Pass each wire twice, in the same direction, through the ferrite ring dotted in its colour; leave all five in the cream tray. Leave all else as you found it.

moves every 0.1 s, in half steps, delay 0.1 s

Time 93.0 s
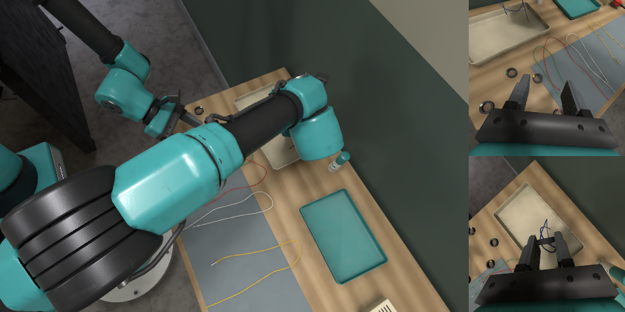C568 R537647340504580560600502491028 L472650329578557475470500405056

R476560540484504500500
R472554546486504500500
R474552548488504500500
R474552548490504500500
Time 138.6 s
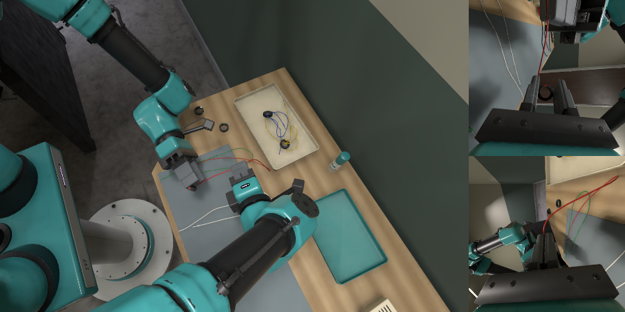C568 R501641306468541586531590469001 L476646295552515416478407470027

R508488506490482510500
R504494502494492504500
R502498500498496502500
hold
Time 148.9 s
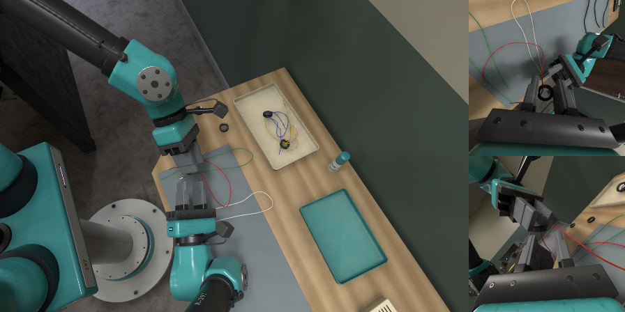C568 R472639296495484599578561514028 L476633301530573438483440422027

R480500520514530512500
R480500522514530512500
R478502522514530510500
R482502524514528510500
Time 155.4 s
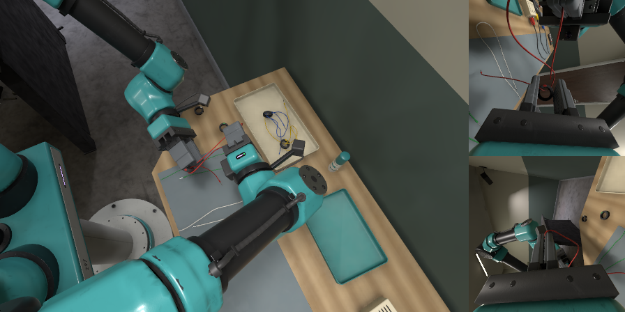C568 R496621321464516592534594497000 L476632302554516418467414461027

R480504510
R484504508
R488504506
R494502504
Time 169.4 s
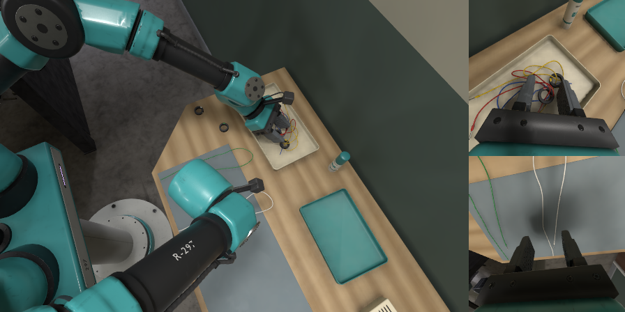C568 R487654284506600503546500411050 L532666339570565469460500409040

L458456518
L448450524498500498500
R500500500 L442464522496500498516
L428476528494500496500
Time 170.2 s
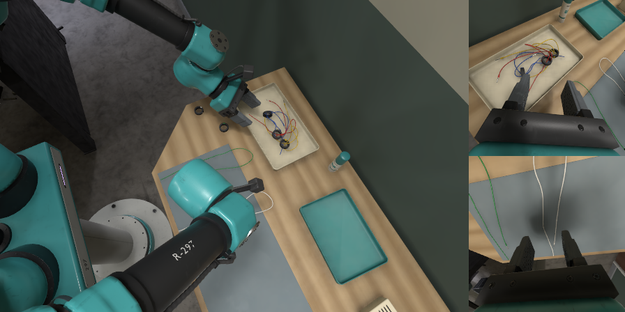C568 R487654284506600504546500411050 L508655348574559468462497407056

L410496536496486494500
L408496536498482496500
L410496536502480500500
L408496538506478502500
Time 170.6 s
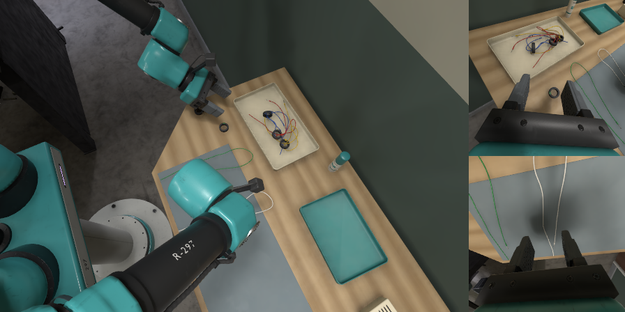C568 R487654284506600504546500411050 L488654356580555475473496404056

L416498534506480504500
L448500522504488504500
L482500508
hold
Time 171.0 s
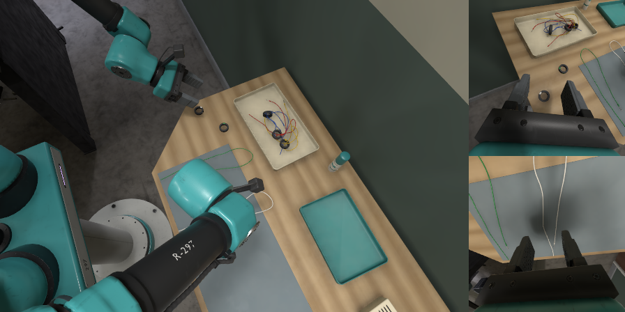C568 R487654284506600504546500411050 L472653363581557489487500401056

hold
R498524504498502502471 L500522498500500500484
R496548508498504504500 L496542496
R496560508498506506500 L496552498
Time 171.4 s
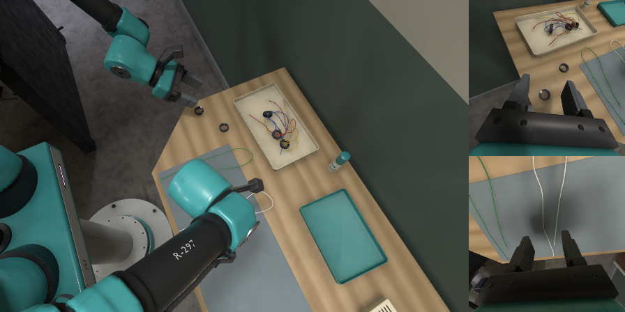C568 R487656284506600503545500411046 L471654363581558489487500401056

R496554506498504506500 L496548498
R498548506498502504500 L498542498
R498536504 L498532498
R500524502 L498520500
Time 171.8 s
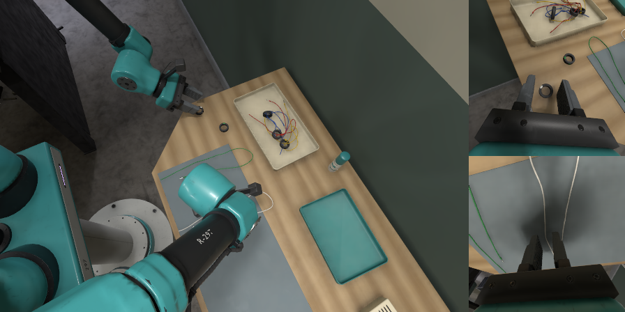C568 R486668286502600501543500410021 L471665362581558489487500401040

R500514500 L500514500
R500508500 L500508500
R500508500 L500508500
hold
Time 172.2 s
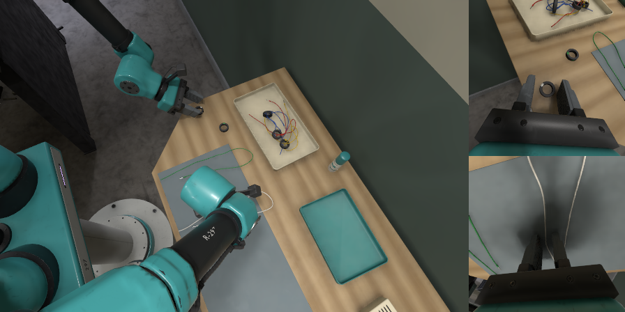C568 R486672286502600501543500410021 L471668362581558489487500401040

hold
hold
R500504500500500500479 L500500500500500500460
hold
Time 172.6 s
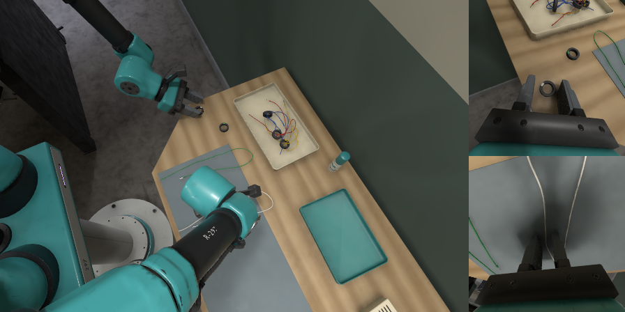C568 R486672286502600501542500409021 L470669362581558489487500401040

hold
hold
hold
hold
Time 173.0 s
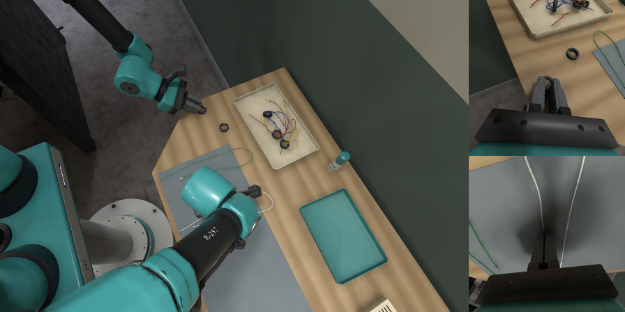C568 R486672286502600501543500410001 L470669362581558489487500401006

hold
hold
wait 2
L500498500500500500540
L500496500500500500540
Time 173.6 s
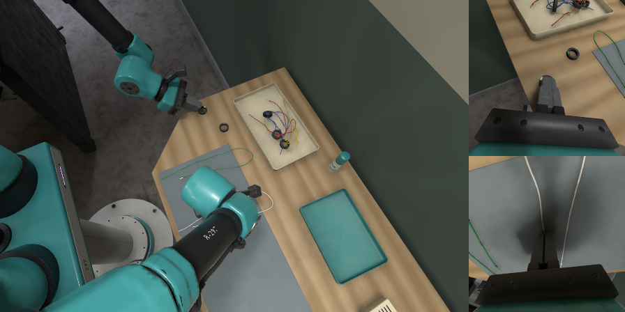C568 R486672286502600501543500410001 L470669362581558489487500401000

L500498500500500500539
hold
hold
hold
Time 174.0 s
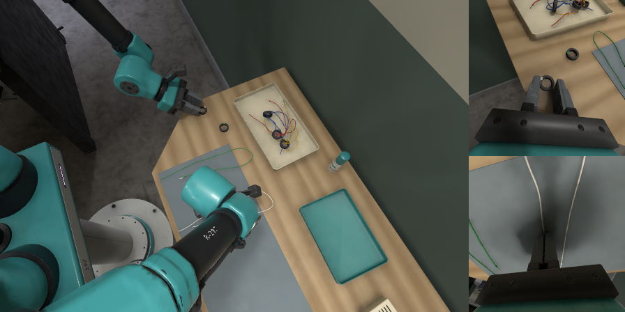C568 R486672286502600501543500410001 L470668362581558489487500401029

hold
hold
L512500498
L522500496
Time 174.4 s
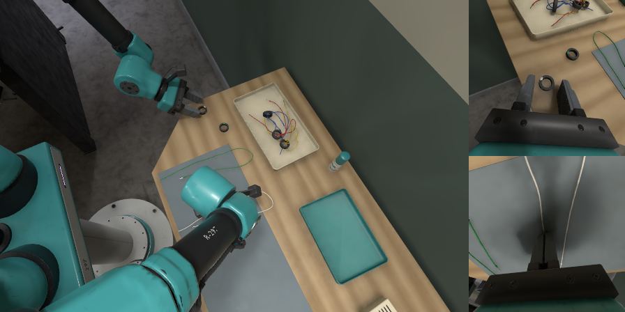C568 R486672286502600501543500410001 L470668362581558489487500401041

L524500496
L516502498
L510502500
L504502500
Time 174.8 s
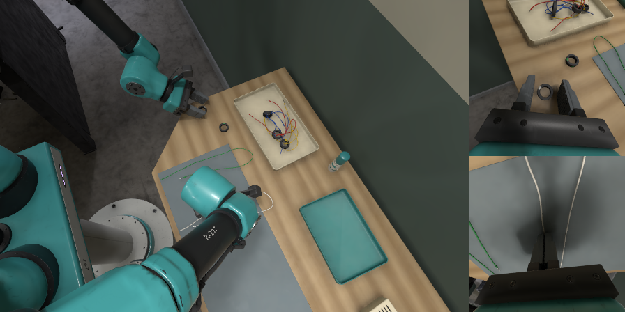C568 R486672286502600501543500410001 L475669362581558489487500401041

hold
hold
L498500500500500500460
hold
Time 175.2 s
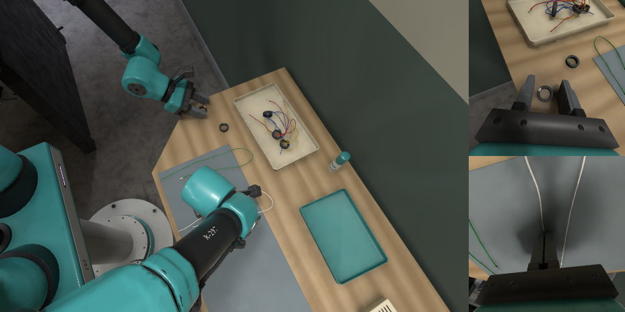C568 R486672286502600501543500410001 L475669362581558489487500401041

hold
hold
hold
hold
R506488504512506484500 L502474492496500498500
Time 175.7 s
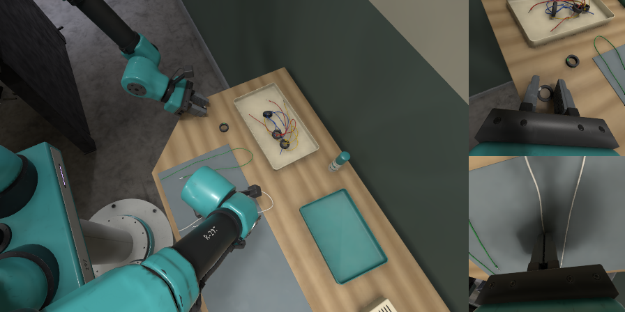C568 R486672286502600501543500410001 L475669362581558489487500401027

R512472508522510470500 L504448478490500496500
R516468508530512466500 L508452452480502494500
R516476508536512470500 L510470434470502494500
R514482506534508478500 L510482436472504494500
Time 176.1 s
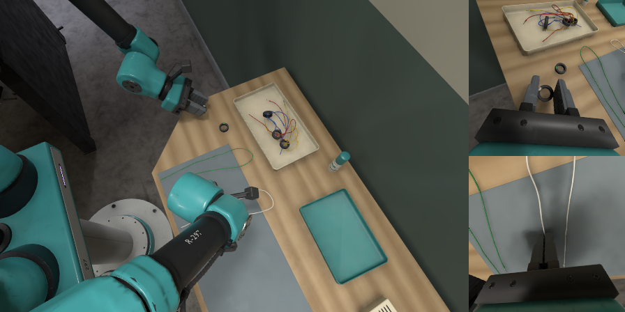C568 R488668287520597514537506407001 L476661356583554484487492401027

R510484506530504484500 L508488450476504496500
R510486506528502488500 L508492458478504498500
R510484506530502492500 L506490454478504498500
R516478508538504496500 L508486438472506498500
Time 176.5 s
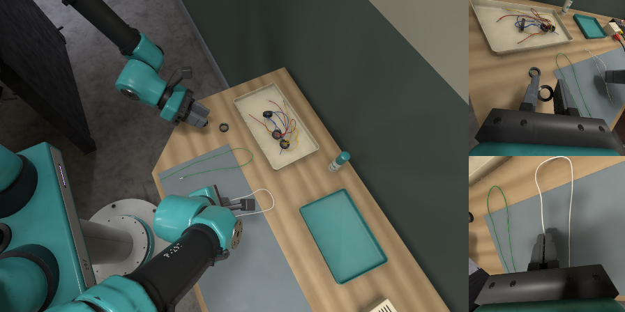C568 R491664289533587535535523409001 L478658344583548472484473405027

R522472508546504502500 L510484428464508498500
R526468510550500506500 L510486424464512500500
R530462512550494508500 L510486426464514502500
R534458512548488512500 L510482424464514504500
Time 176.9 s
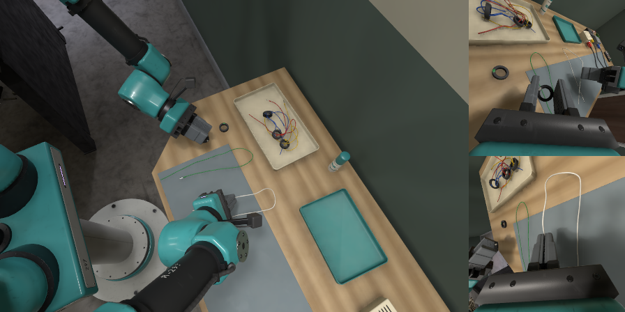C568 R495659291534571561533552421001 L480655330581538457478451415027

R536456512544482516500 L508484426466516506500
R536456510538476522500 L510486428466516508500
R536456510532470526500 L508486426466518512500
R534456510522464528500 L508484426468520512500
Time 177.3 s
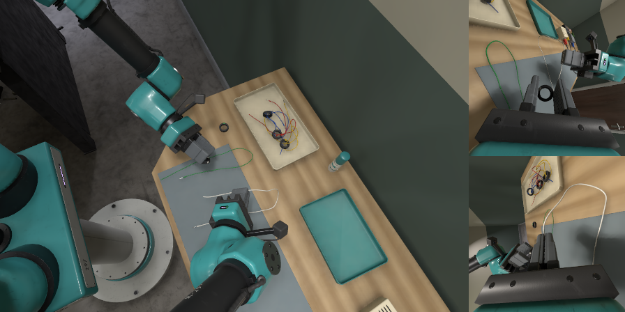C568 R503649293516550585533578448001 L482651313574528439472430435027

R532460506512462528500 L508484428470520512500
R526466504500466524500 L506486430472522516500
R522474504494470520500 L506484428474524518500
R514480504494478514500 L506484428476524518500
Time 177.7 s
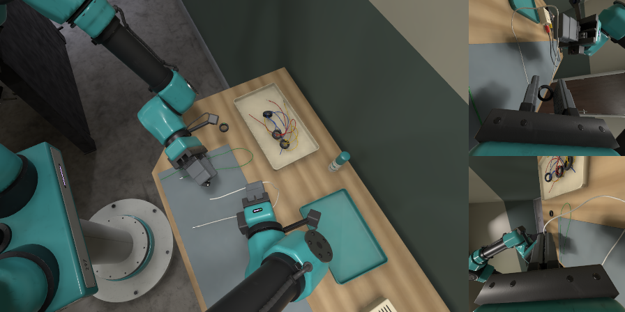C568 R510640294483542589528589464001 L483648297560519423473414457027

R510490502496488508500 L506488438480522516500
L502494466490512508500
L500498490
L500498500500500500500
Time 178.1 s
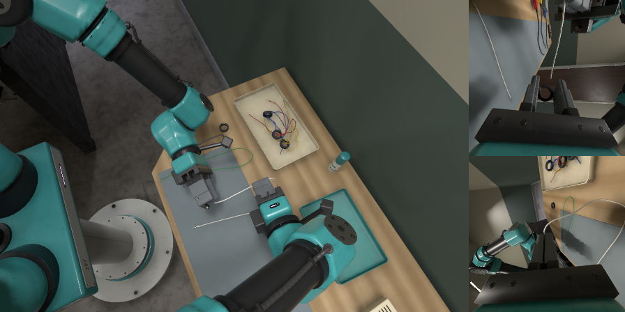C568 R512638295470543585525590464001 L484646284546514412477406473027

hold
hold
R492504508500494502500
R484510514498490504500
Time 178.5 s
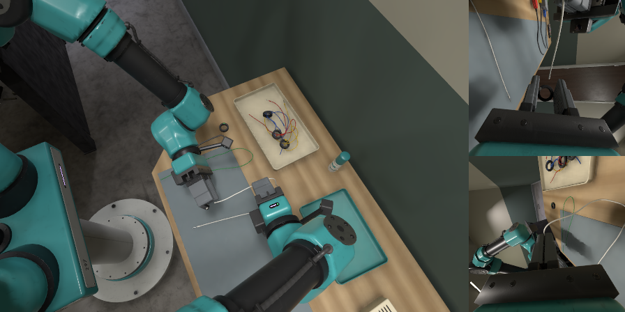C568 R512638295471543586525590464001 L484645284546514412477406473027

R480512518496488504500
R480510516496488504500
R482510516498488504500
R486510512498490504500
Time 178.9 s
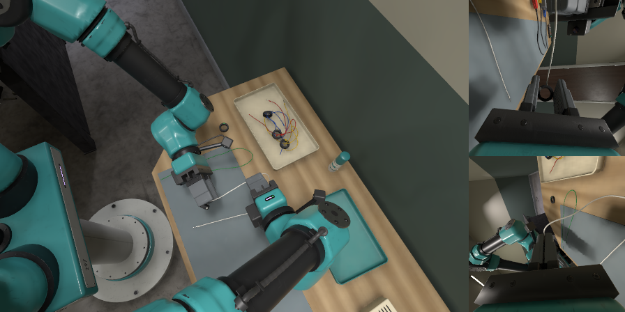C568 R508640298462544582525590464001 L484645284546514412477406473027

R490508508
R494504504498498502500
R496502502
R498500502500498500500
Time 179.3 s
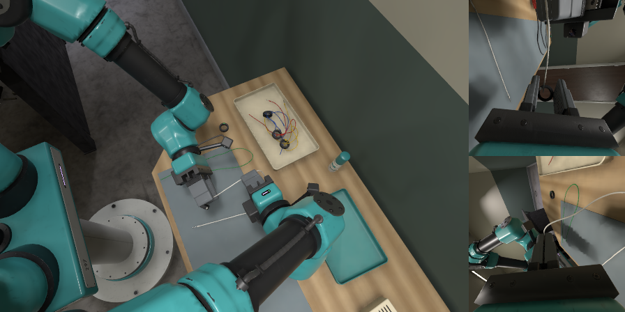C568 R506642300457544579525590464001 L484645284546514412477406473027

hold
hold
hold
R500498494
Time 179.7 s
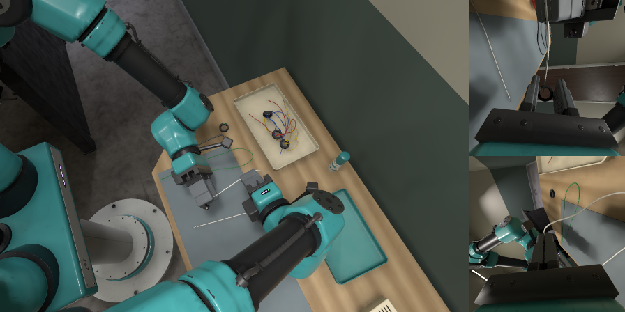C568 R505642300457544579525590464001 L484645284546514412477406473027

R498498490
R494500484
R490504480
R486506476
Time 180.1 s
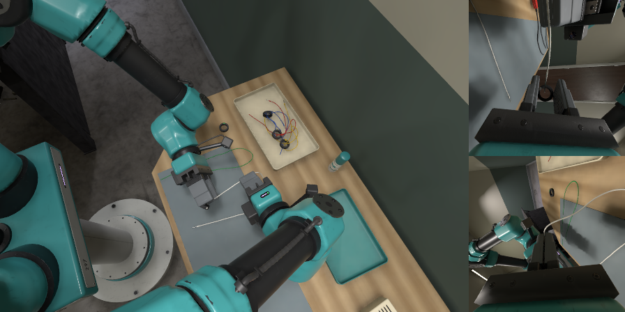C568 R505641298457544579525590464001 L484645284546514412477406473027

R482508474502502500500
R474510474508506500500
R466510476512508498500
R462510474514510498500
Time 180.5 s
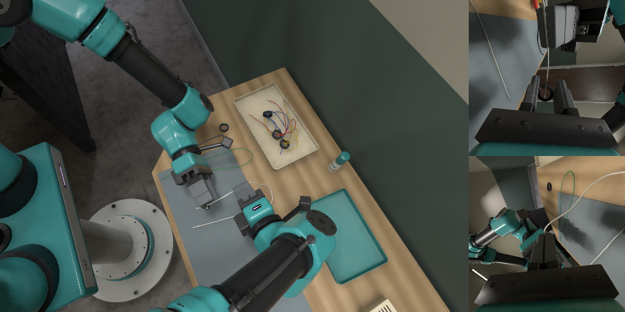C568 R500643293458542581525591466001 L484645284546514412477406473027

R460510474516510498500 L500500500498500502500
R460510474518510498500 L500502502490500512500
R462508474516510498512 L502504502484500522500
R478506484510506500500 L502504500488500516500
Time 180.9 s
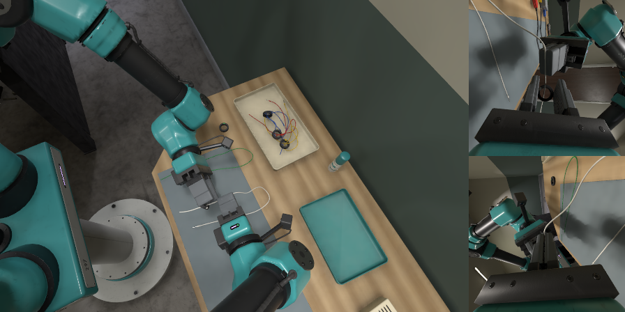C568 R492645287466532588524594476001 L484645284546513412481405476027

L500502498496500506500
hold
R500500498496500498503
R504504496482502488500
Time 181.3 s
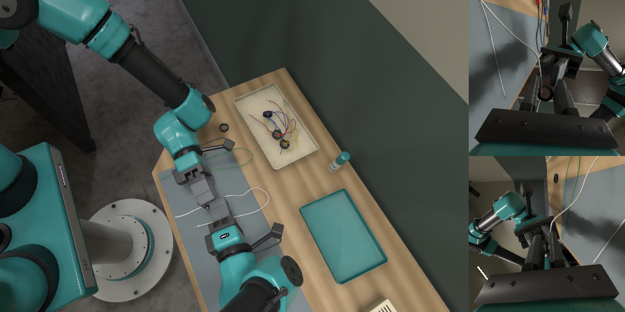C568 R489646285468528591524595479013 L484646284545512411488403481027

R506506490470504478500
R510504482470508472500
R512500474480512472504
R500498466506516482500
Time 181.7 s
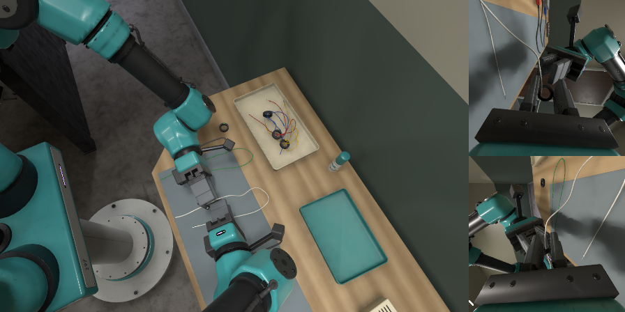C568 R490647283477547585536585462016 L484646284545512411488403481027

R484500464532518494507
R470502468544518502500 L500500500
R464504476544514506500
R476504484528508506500
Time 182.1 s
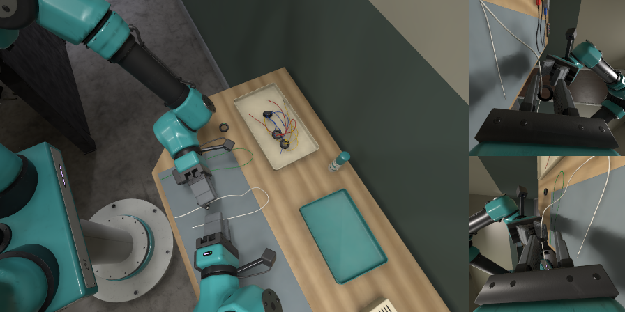C568 R487647276491533594537589472027 L484646284545512411488403481027

hold
hold
hold
R478502508504498504497
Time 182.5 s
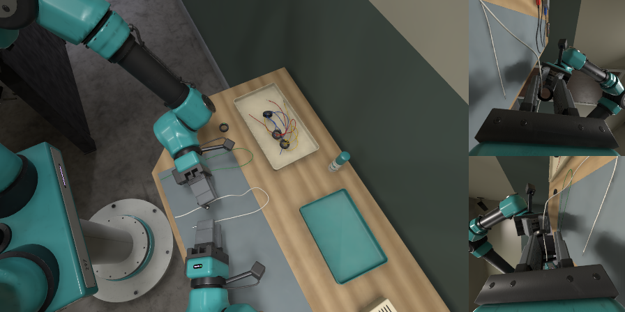C568 R484647274494521598534592482027 L484646284545512411488403481027

R456506516506498510500
R450508520508498512500
R450508522508498512500
R462508526504498508500
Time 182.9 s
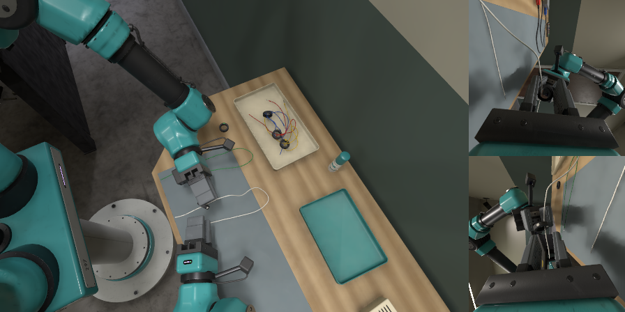C568 R476648277492517598529595486024 L484646284545512411488403481027

R476508528
R488506520
hold
hold
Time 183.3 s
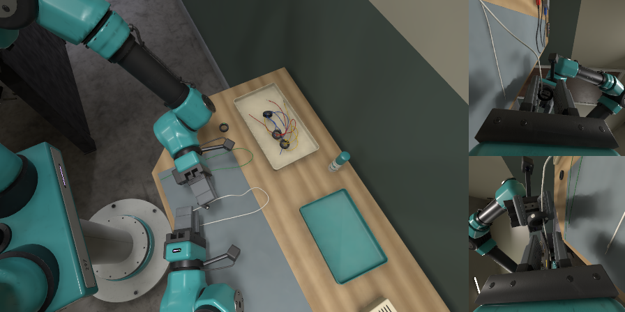C568 R470650282491515598525596488024 L484646284545512411488403481027

R500500500500500502476
hold
hold
hold
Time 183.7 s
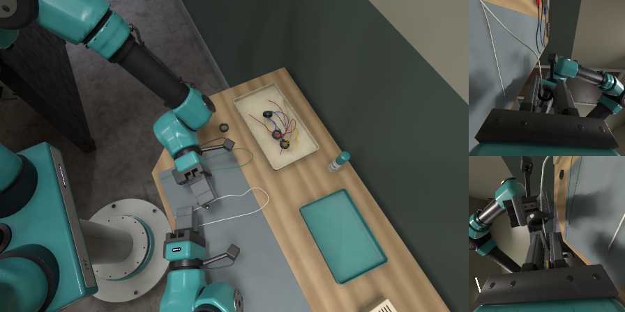C568 R470650282491515598525596488009 L484646284545512411488403481027

hold
hold
R494498498502498490500 L500492504510504500500
R486498498502494482500 L500486506522508500500
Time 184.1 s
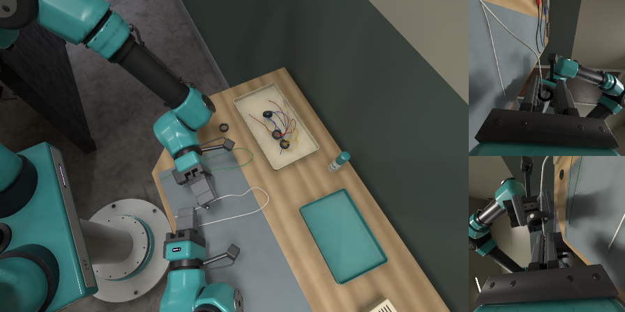C568 R470650282491515598525596488000 L484646284545512411488403481027

R482498498502492478500 L500482508530508500500
R482500498504492474500 L502478510534510502500
R482504496504492472500 L502478510536512502500
R484506494504490472500 L500478508538512500500
